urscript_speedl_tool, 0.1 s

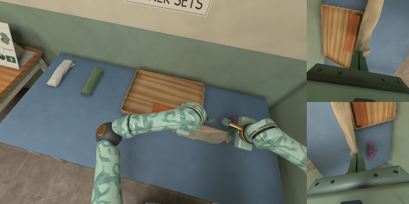R 364 604 234, 9 93 37, 22 -38 90, 2. L 154 605 285, 10 92 37, -21 38 -90, 2. Base. Camera 874, 4 85 53, 100 -5 0

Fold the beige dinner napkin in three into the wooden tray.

speedl(in_tool([0.000, 0.000, 0.000, 0.00, 0.00, 0.00]), a=5) # right
rq_move(246) # right
speedl(in_tool([0.000, 0.000, 0.000, 0.00, 0.00, 0.00]), a=5) # left
rq_move(255) # left
set_base([0.068, 0.079, 0.01])
